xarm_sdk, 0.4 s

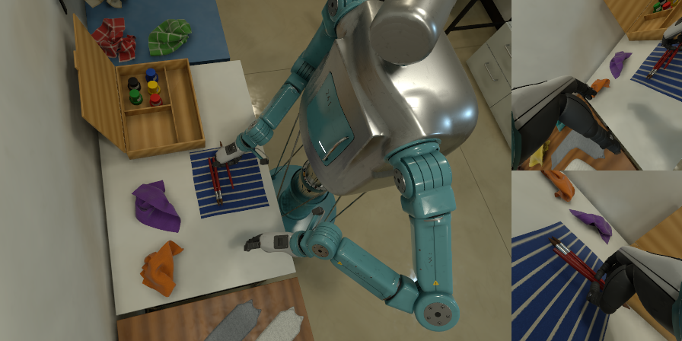R 372 -70 47, 0 -1 -100, 100 2 0, 0, tips 18 35 106, 19 55 108, 7 44 65. L 328 271 243, -1 -1 -100, -97 25 1, 96, tips 15 12 123, 21 -106 124, 4 -106 125. Base. Camera 531 404 1275, -20 -33 -92, -96 23 12
right.set_servo_cartesian([371.9, -70.4, 46.6, 179.8, 0.3, 91.1])
right.set_gripper_position(0)
right.move_thumb(17.6, 35.4, 105.9)
right.move_index(18.7, 55.1, 107.5)
right.move_middle(6.6, 44.0, 64.9)
left.set_servo_cartesian([327.8, 270.8, 243.4, 179.6, -0.6, -104.6])
left.set_gripper_position(850)
left.move_thumb(15.2, 11.9, 123.1)
left.move_index(21.2, -105.6, 124.3)
left.move_middle(4.1, -106.2, 125.3)
base.move(0.0, 0.0, 0.0)

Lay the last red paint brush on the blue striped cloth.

right.set_servo_cartesian([416.7, -35.0, 23.1, 179.8, 0.3, 90.6])
right.move_thumb(17.9, 38.2, 104.9)
right.move_index(19.5, 53.0, 106.1)
right.move_middle(6.6, 44.0, 64.8)
left.set_servo_cartesian([327.7, 270.8, 243.1, 179.6, -0.6, -104.6])
base.move(0.0, 0.1, 0.0)
